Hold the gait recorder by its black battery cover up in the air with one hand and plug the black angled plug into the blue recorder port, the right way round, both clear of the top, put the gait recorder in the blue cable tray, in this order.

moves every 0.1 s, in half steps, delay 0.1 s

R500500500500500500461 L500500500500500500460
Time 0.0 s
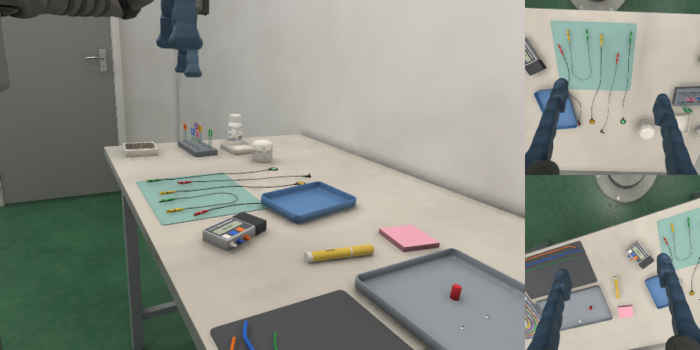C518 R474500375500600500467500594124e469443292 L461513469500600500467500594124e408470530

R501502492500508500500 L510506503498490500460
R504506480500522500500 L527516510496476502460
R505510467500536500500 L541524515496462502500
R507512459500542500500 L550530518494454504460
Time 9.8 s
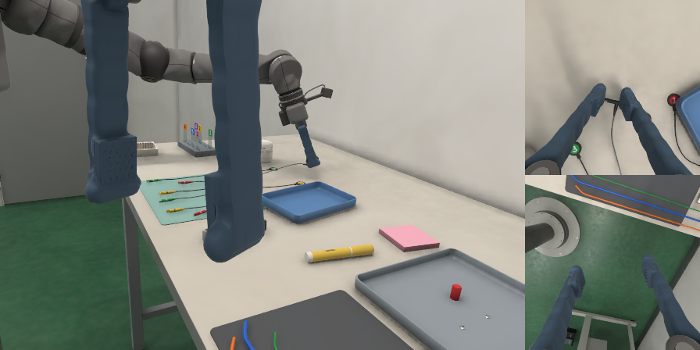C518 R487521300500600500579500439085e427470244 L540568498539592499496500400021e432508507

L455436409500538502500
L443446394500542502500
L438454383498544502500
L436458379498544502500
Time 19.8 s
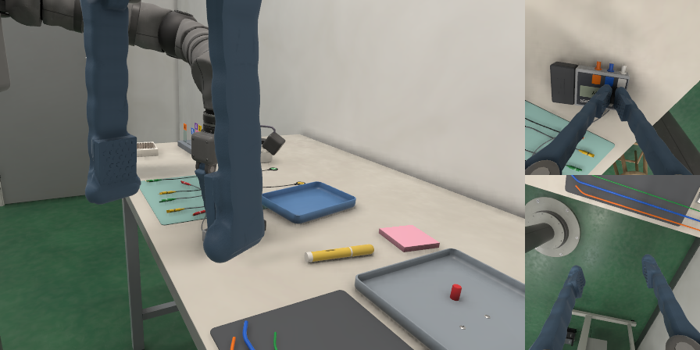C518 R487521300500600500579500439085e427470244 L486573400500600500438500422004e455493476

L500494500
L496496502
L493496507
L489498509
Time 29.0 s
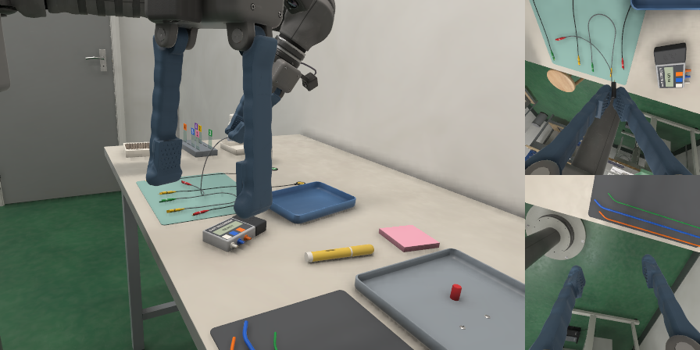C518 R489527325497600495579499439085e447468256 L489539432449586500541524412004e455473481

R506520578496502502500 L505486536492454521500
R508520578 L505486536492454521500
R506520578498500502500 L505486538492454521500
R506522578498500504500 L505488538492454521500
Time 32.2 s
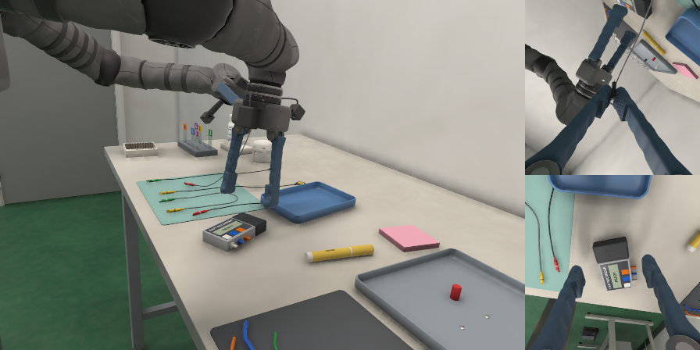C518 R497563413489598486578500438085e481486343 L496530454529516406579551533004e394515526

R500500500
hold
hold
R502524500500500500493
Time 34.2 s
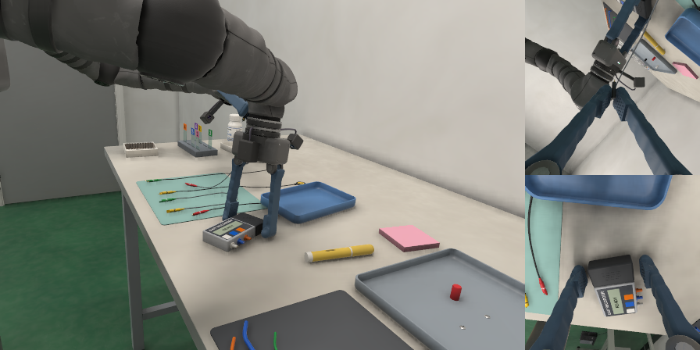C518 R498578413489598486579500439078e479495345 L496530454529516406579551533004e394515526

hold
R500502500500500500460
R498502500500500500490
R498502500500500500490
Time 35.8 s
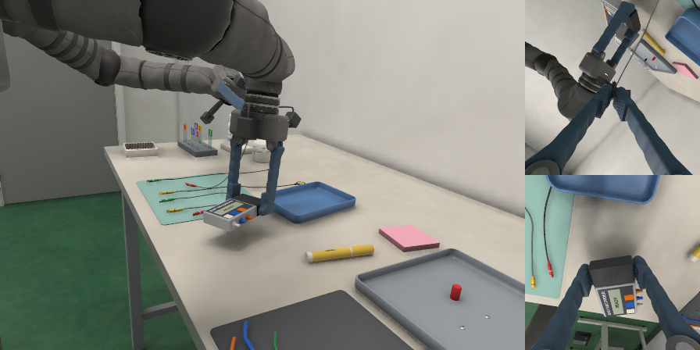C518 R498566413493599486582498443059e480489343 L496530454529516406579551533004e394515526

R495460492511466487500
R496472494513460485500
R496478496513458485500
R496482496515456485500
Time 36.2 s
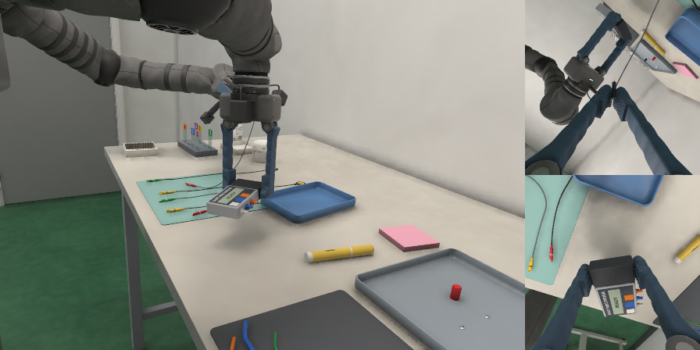C518 R497559412502600492591494459059e482484337 L496530454529516406579551533004e394515526

R496482496515454485500
R496484494515454483500
R494484495515454483500
R492484495515454483500e497504442
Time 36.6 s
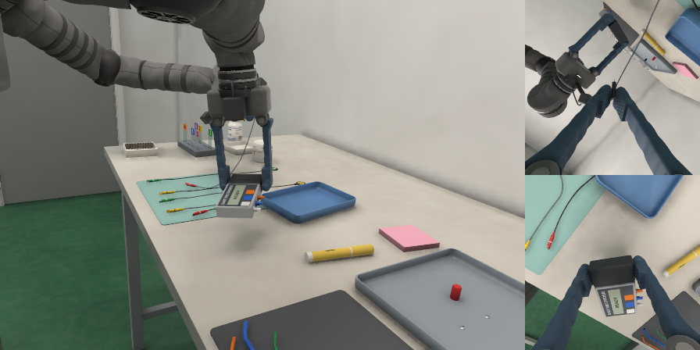C518 R496557411513599502598488483059e482482329 L496530454529516406579551533004e394515526

R492484495517454483500
R492484495517454485500
R492484497517454485500
R492484497515454483500
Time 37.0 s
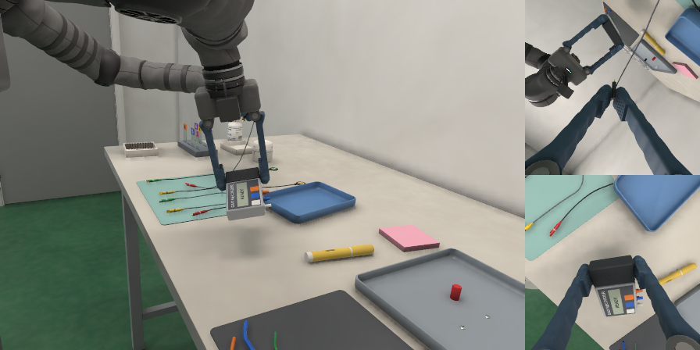C518 R495554411520597515598479506059e482483319 L496530454529516406579551533004e394515526

R492484499515454483500
R490484499515456483500
R490484499517456483500
R488486499517454483500
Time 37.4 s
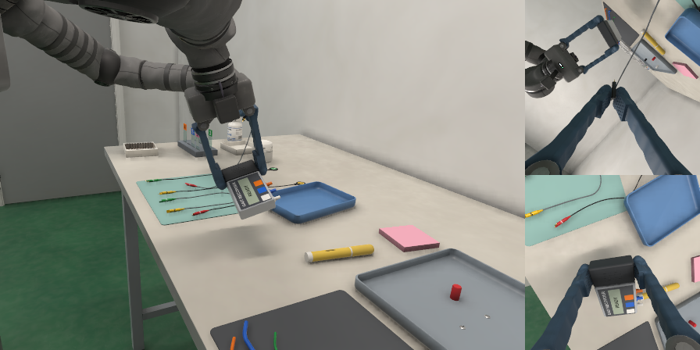C518 R494552410524593528591468528059e480483310 L496530454529516406579551533004e394515526

R488486501517454483500
R488486503517454485500
R486484503519454488500
R484484505520454494500
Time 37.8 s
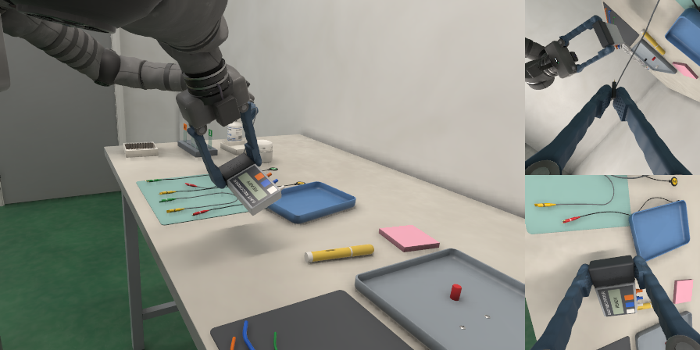C518 R492550410524588541580458544059e478485300 L496530454529516406579551533004e394515526

R482484505522454500500
R481484508522454504500 L502502498
R481484510522454504500 L503504486
R481484512524454504500 L506504469
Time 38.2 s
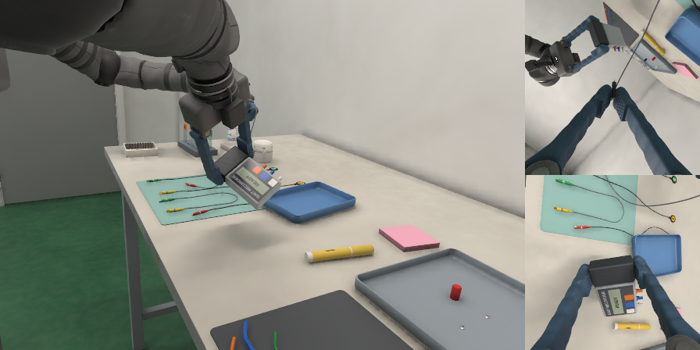C518 R489547411511582557564451559059e474488292 L496530454529516406579551533004e394515526

R479482514524454504500 L505506459502498500500
R479484514525454506500 L506506453
R479484516523454506500 L506506453
R479484516522454504500 L506506451502498500500
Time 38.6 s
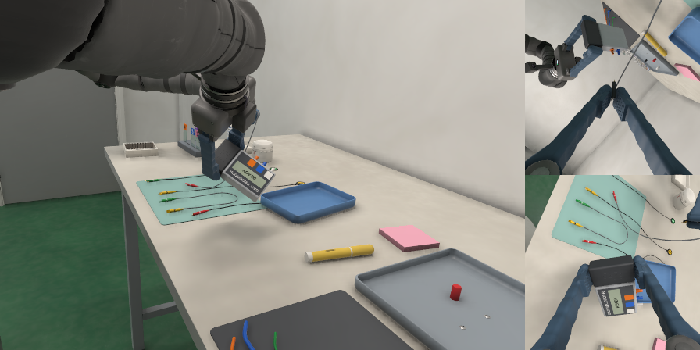C518 R486545413493574567549444567059e472491289 L497531448530517406579551534004e395516525

R477484516524454504500 L506506451
R477484516524452504500 L506508453502496500500
R477486516525452506500 L506508451
R477486514522456504500 L508506453502498500500
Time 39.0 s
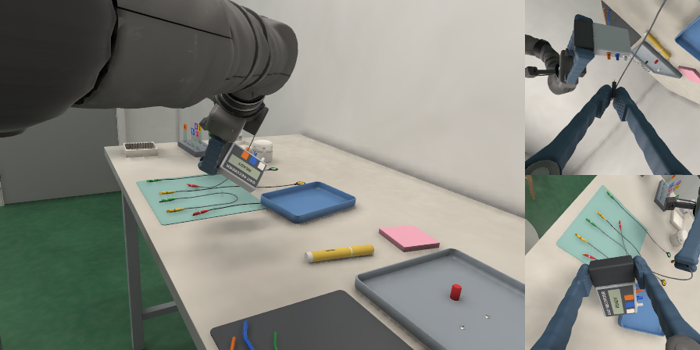C518 R482543416473565571533437570059e472496290 L498532440531518406579551535004e397518524

R485488509516468503500 L506506451502498498500
R490492505510482501500 L506506455
R496496502 L503506468
L503502482500498500500
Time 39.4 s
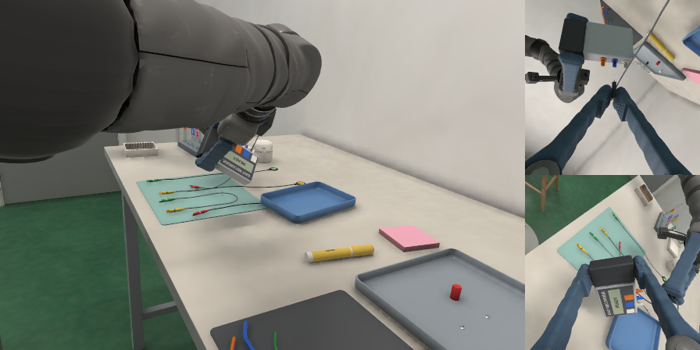C518 R480541417460558571523432569059e473499295 L499534433532518407579550537004e399520522

hold
hold
hold
hold
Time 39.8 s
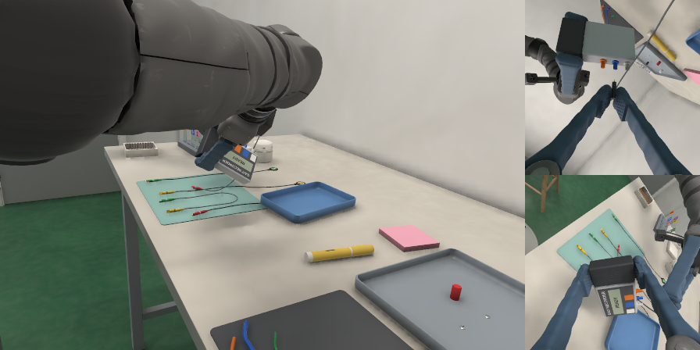C518 R480541418459558571522431569059e473500295 L499534432532518407578550537004e400520521

L500504496
L499508492
L497512488500502500500
L497512488
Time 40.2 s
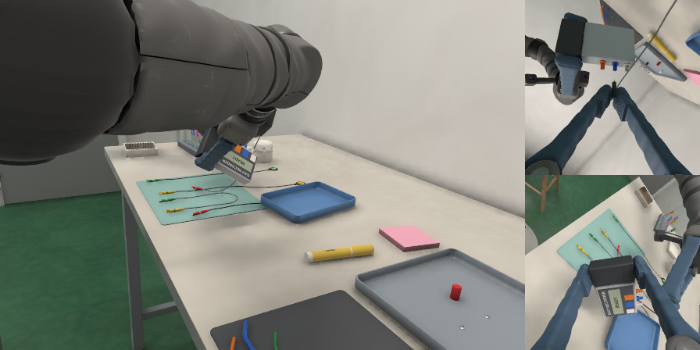C518 R480541418459558571522431569059e473500295 L499534431533518407578550537004e400520521

L497514488500502502500
L497512488
L497508490
hold
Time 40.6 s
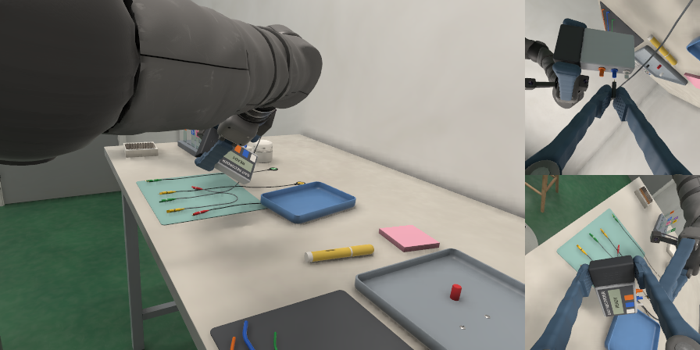C518 R480541418459558571522431569059e473500295 L499536429532518407578550536004e400522520

hold
hold
hold
hold
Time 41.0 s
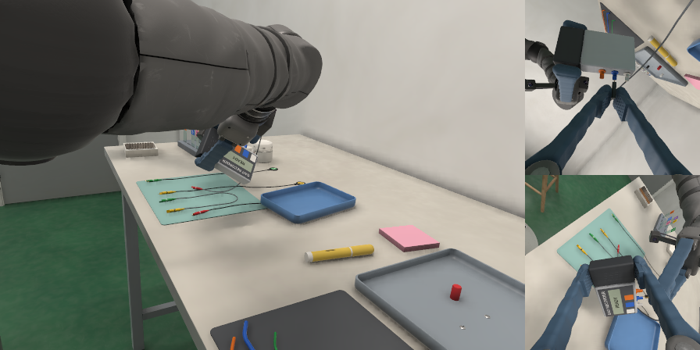C518 R480541417459558571523431569059e473500295 L498537429531518407578550536004e400522520

hold
hold
hold
hold
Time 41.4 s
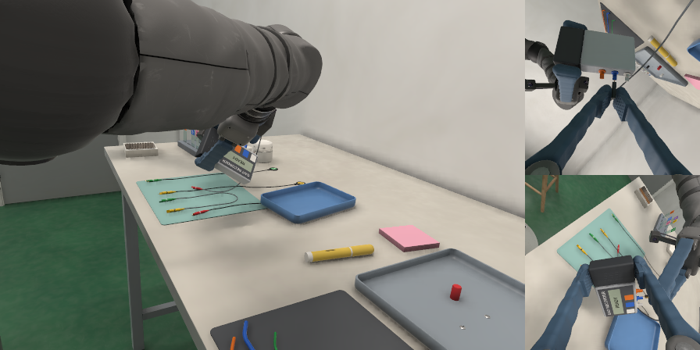C518 R480541417459558571523431569059e473500295 L498537429531518407578550536004e400522520

L502502498496502500500
L502504496494506502500
L500506494
L499506492
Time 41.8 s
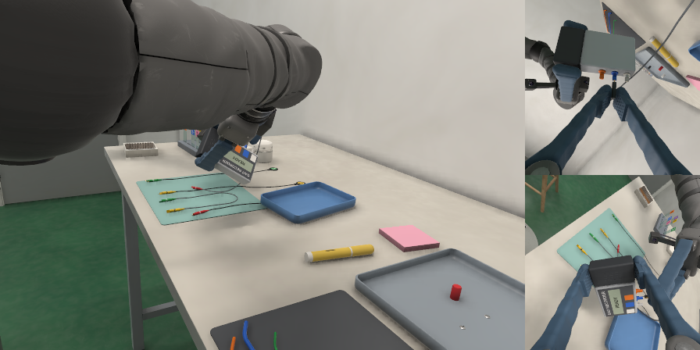C518 R480541417460558571523431569059e473500295 L499537428530517406579552534004e401522519

L497508492
L497508490
R500498502502498498500 L497510488
L497512486
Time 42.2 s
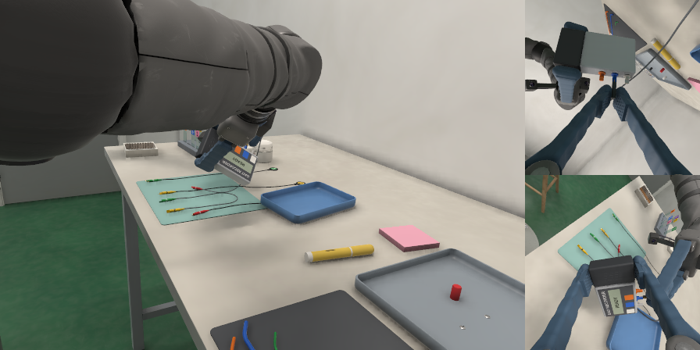C518 R480541417459558571523432569059e473500295 L498538428529516406579552533004e401523519

L495514486
L495514486
hold
L495510490
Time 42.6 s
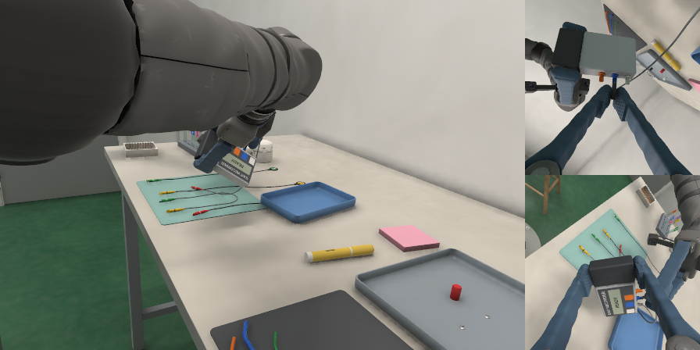C518 R479542417458558570524433570059e473500295 L498539426529516406579552533004e401524518

hold
hold
hold
L496506496494496498500
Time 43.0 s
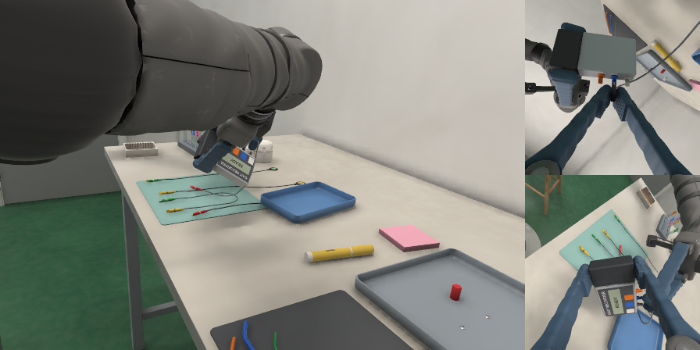C518 R479542417458558570523433570059e473500295 L498539426529516406579552533003e402524518

L494506498490492497500
L494506498496492494500
L494506496505494494500
L496506494516500497500
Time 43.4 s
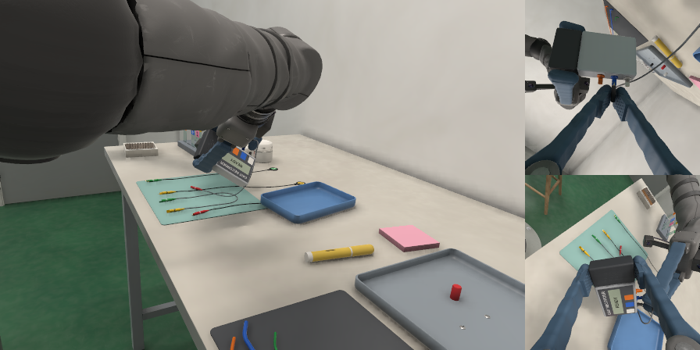C518 R479542417458558569523433570059e473500295 L498539426533512406579551534003e399526517

L495508492518506503500
L498508494515512509500
L498508494507516513500
L498508496495514514500
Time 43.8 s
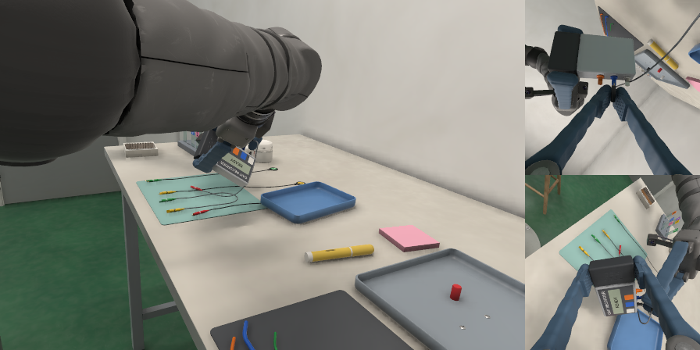C518 R479542417458558570523432570059e473500295 L498539425530520407580549536003e401523519

L496508498487508513500
L496508498483500507500
L496506500482494503500
L496506498494494496500
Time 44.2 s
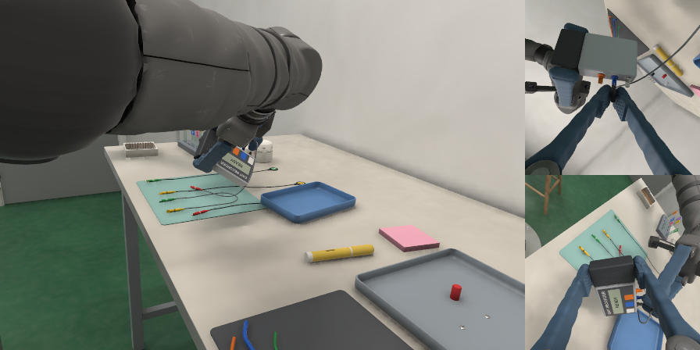C518 R479542417458558570523433570059e473500295 L498539426525516405578555530003e404523517

L496506498505494494500
hold
hold
hold
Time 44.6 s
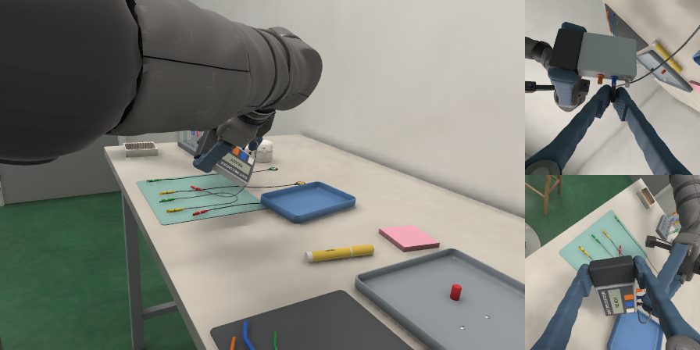C518 R479542417458558570523432570059e473500295 L498539426529515405578553532003e402524518

hold
hold
L494508495496496498500
L494510495492492497500
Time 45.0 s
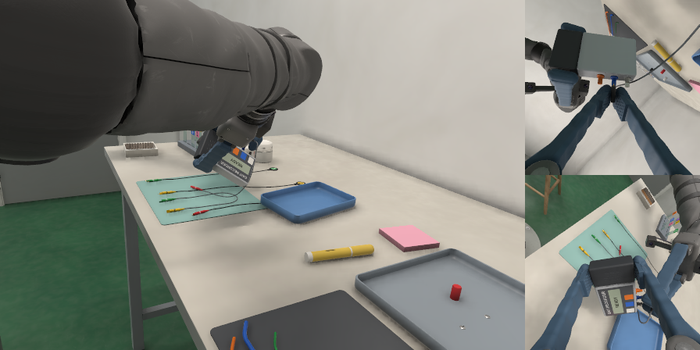C518 R479542417458558570523432570059e473500295 L498539426529516406579552533003e402524518

L491510493498492494500
L491510493505494494500
L493508493514502497500
L493508493518508501500
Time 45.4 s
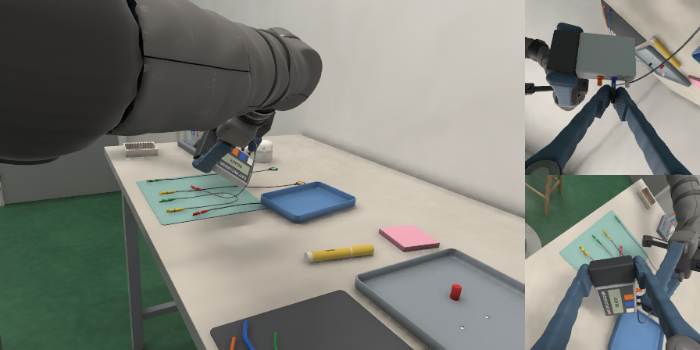C518 R479542417458558569523433570059e473500295 L498540425534514407579550536003e399526518

L495508492515512509500
L496508494507514513500
L498506500495512516500
L500506502487508513500
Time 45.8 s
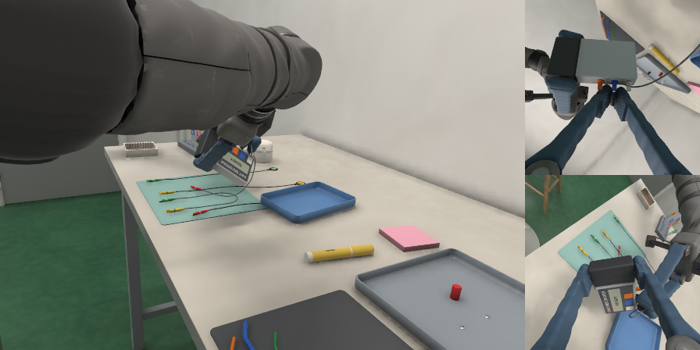C518 R479541418458558570522432570059e473500295 L498540424528521406579550535004e403522519

L498504502483502507500
L498502504482496501500
L496502502494492495500
L496502502503492492500
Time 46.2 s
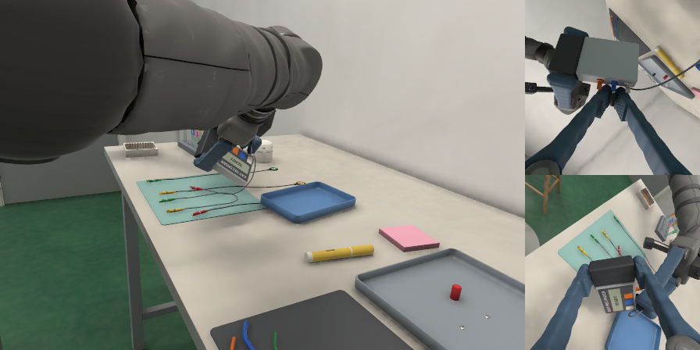C518 R479541418458558570522432570059e473500296 L498540424525515404578556529003e404524517

L496502500507496493500
hold
hold
hold
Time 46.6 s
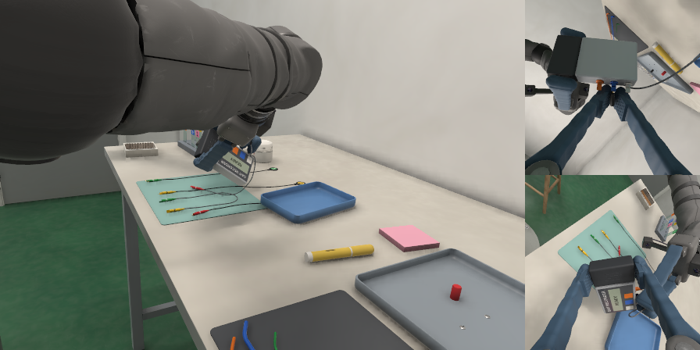C518 R479541418458558570522432570059e473500295 L498540424529515405579553532003e402525518

hold
hold
hold
hold
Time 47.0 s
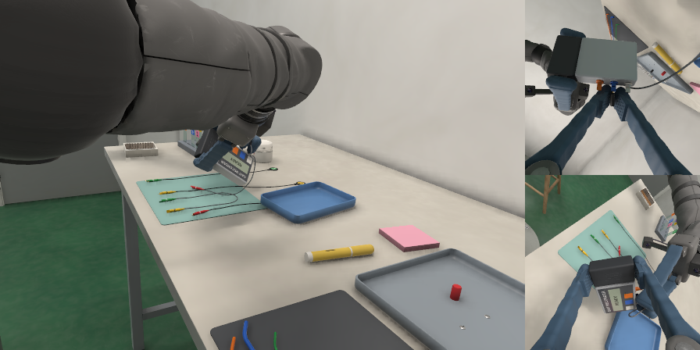C518 R479541418458558570522432570059e473500295 L498540424529516405579552533003e402524518

hold
L498498506
L501494510
L503490514
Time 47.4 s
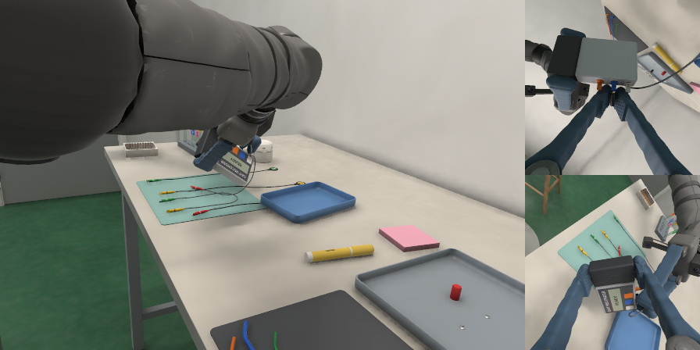C518 R479541418458558570522431569059e473500295 L498540425529516405579552532003e402524518

L505486516
L505484516
L505484516
L505482516
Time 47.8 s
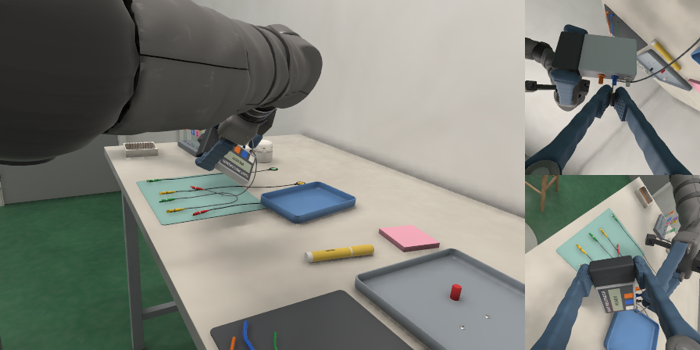C518 R480541418459558571522431569059e473500295 L498538427529516406579552533003e402523519

L506482520
L508478521
L508478523
L505482518
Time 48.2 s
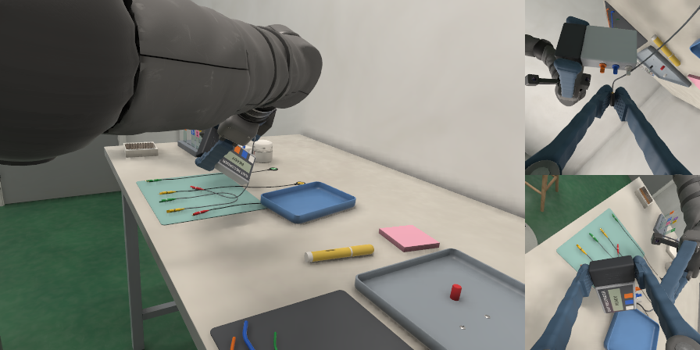C518 R480541418459558571522431569059e473500295 L499535430529516406579552533003e402521520

hold
hold
hold
hold
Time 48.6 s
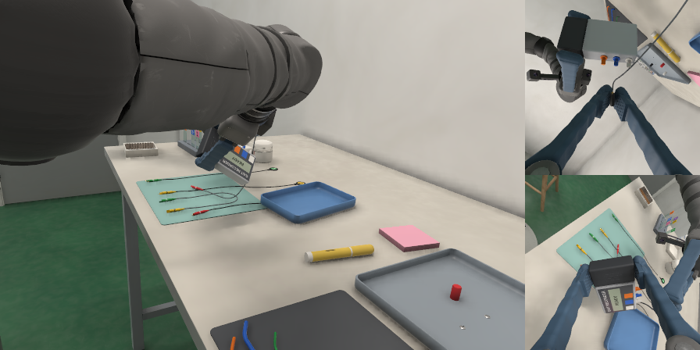C518 R480541418459558571522431569059e473500295 L500533432529516406579552533003e402520520

hold
hold
hold
hold
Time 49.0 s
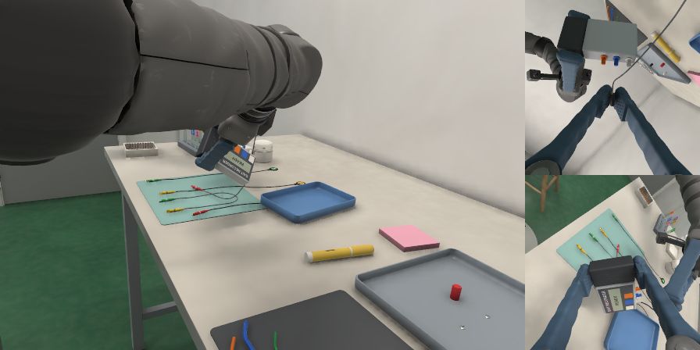C518 R480541418459558571522431569059e473500295 L500533432529516406579552533003e402520520

L491500511510512497500
L480502522518526495500
L473500532523536492500
L469502535526540494500
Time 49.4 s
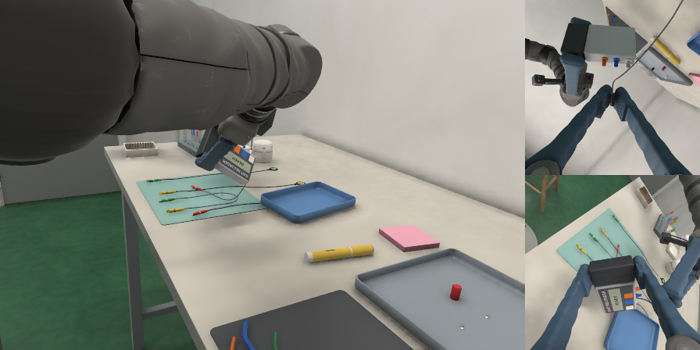C518 R480541418459558571522431569059e473500295 L498534434522520405582549529003e403518521

L469500539526542494500
L469500539528542494500
L469500539527544492500
L469502539527544492500
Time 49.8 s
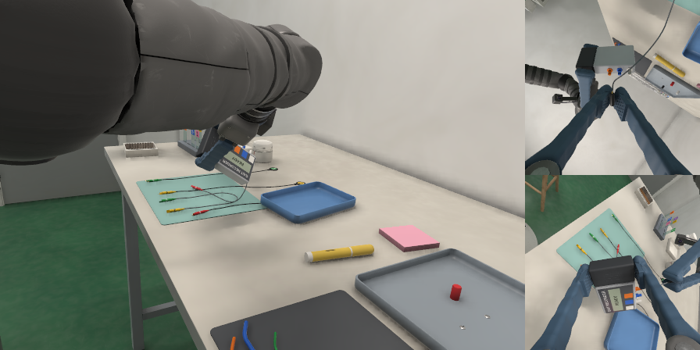C518 R480541418459558571522431569059e473500295 L493534440502533406589542517004e410511522

L469504541527544492500
L471506540528542494500
L473508540528542494500
L475510540525542492500
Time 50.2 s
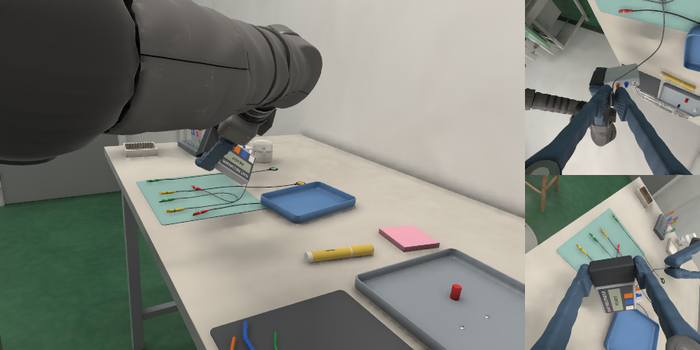C518 R480541418459558571522431569059e473500295 L488535446482547413593537501004e417503521

L477512540523542488500
L479514542521542484500
L481516540518542480500
L483520539516544479500
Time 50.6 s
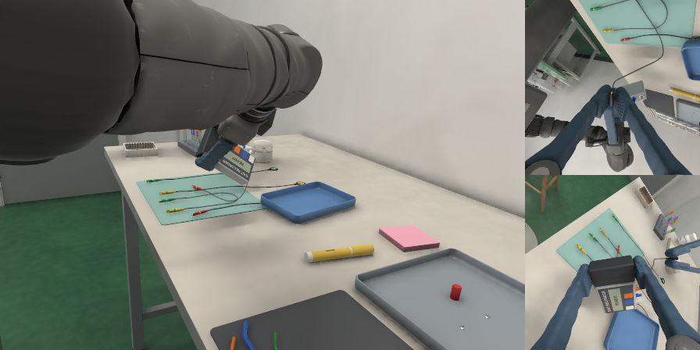C518 R480541418459558571522431569059e473500295 L485536452469557424594532486004e423496519

L483524541514544477500
L485526541512544477500
L487528541512542477500
L489530539512542477500
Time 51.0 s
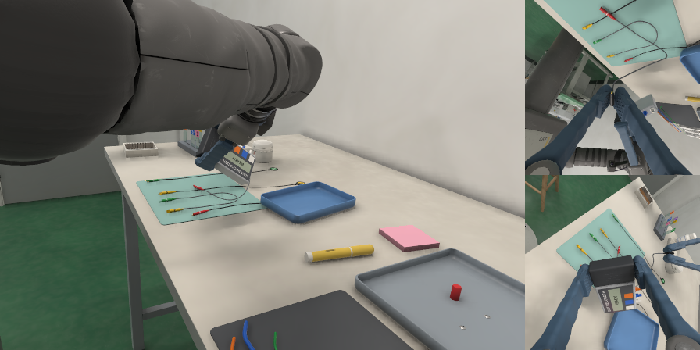C518 R480541418459558571522431569059e473500295 L482540459460568439591521464004e427491517

L493532539514542477500
L495534539514542475500
L499532538514542475500
L501534538512542475500
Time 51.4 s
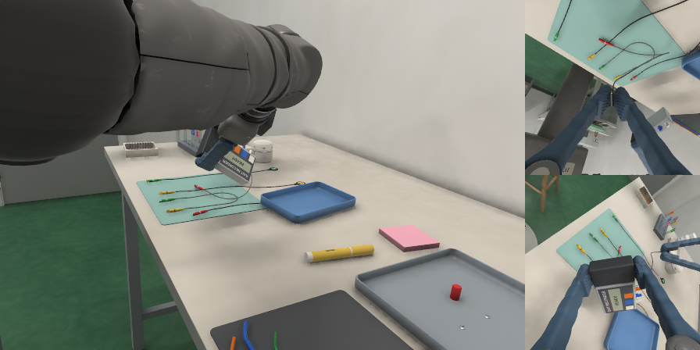C518 R480541418459558571522431569059e473500295 L481545464457576452584514447004e429487517

L507540540510540477500
L513550543508536479500
L524560546507530481500
L536568547503524484500
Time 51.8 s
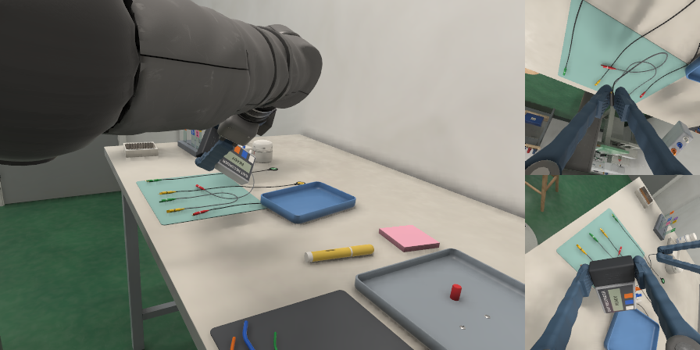C518 R480541418459558571522431569059e473500295 L482551470458584466572507430004e430485516

L546574546501522486500
L552576546501520486500
L549570540501516488500
L543562535501512490500
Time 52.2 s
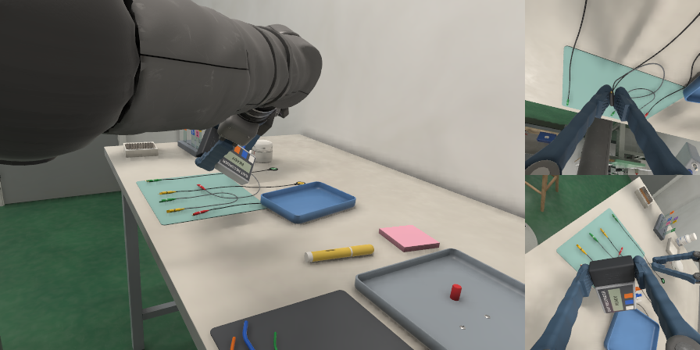C518 R480541418459558571522431569059e473500295 L489564479461588472561502421004e434487512

L538550527502508494500
L532542522
L528536520
L524532518
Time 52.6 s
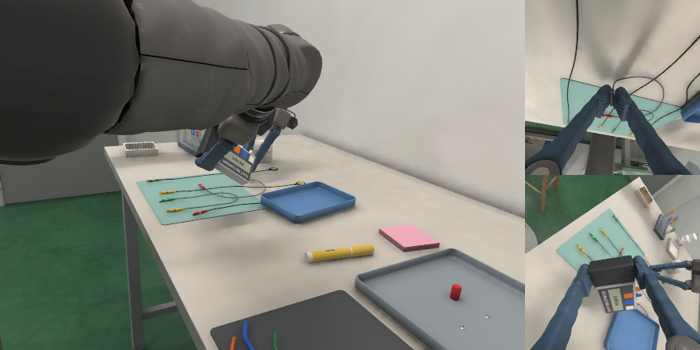C518 R480541418459558571522431569059e473500295 L495571483462589474558500418004e439491506

L517522513
L511514507
hold
hold
